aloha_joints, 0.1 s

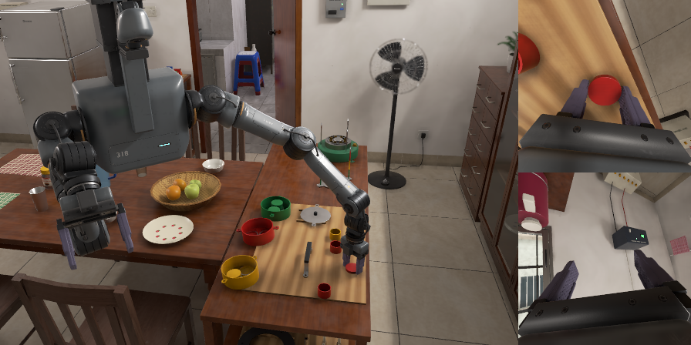R joints 49 -3 2 103 -16 -101 13, 674 -225 621, 78 0 -62, 0 100 0, 94. L joints 40 58 -80 40 -48 8 -5, 359 643 23, 0 0 -100, 98 21 0, 52. Torso joints 563. Base. Camera 1439 -257 1144, -80 39 -46, 45 89 -3
[0.692, 1.009, -1.398, 0.702, -0.845, 0.142, -0.085, 0.56, 0.858, -0.056, 0.043, 1.799, -0.286, -1.763, 0.234, 1.00, 0.563, 0.000, 0.000, 0.000]

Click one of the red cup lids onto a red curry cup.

[0.692, 1.006, -1.397, 0.700, -0.845, 0.142, -0.084, 0.45, 0.859, -0.056, 0.044, 1.799, -0.287, -1.763, 0.234, 1.00, 0.563, 0.000, 0.000, 0.000]
